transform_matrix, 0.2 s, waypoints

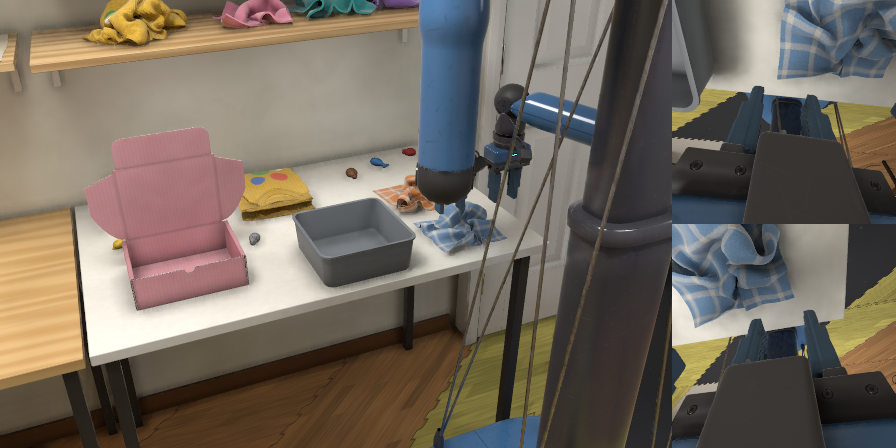R 326 -87 894, 0 -1 -100, 0 -100 1, 39. L 316 60 901, 0 0 -100, -7 -100 0, 40. Base. Camera -831 763 1584, 82 -31 -48, -37 -93 -3
right matrix: 1.000 0.000 0.004 0.326 0.000 -1.000 -0.005 -0.087 0.004 0.005 -1.000 0.894; gripper: 0.039
left matrix: 0.997 -0.075 -0.001 0.316 -0.075 -0.997 -0.001 0.060 -0.001 0.001 -1.000 0.901; gripper: 0.040
base: 0.000 0.000 0.000

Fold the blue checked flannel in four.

right matrix: 1.000 0.000 0.003 0.325 0.000 -1.000 -0.005 -0.081 0.003 0.005 -1.000 0.878
left matrix: 0.975 -0.222 -0.002 0.316 -0.222 -0.975 0.000 0.058 -0.001 0.001 -1.000 0.899
